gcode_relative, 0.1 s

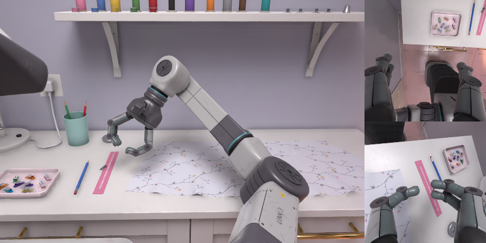R 669 -75 83, -30 56 -77, 33 82 47, 20, tips 0 -19 129, 12 18 131, -12 18 131. L 489 271 254, 18 0 -98, 0 -100 0, 126, tips 0 75 145, 12 -74 147, -12 -74 147. Camera 13 -216 433, 92 -2 -38, -2 -100 0

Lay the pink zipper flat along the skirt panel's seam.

T1 G91 G1 X0.8 Y13.0 Z-1.9 A-3.6 B-1.2 C-0.5 S20.2
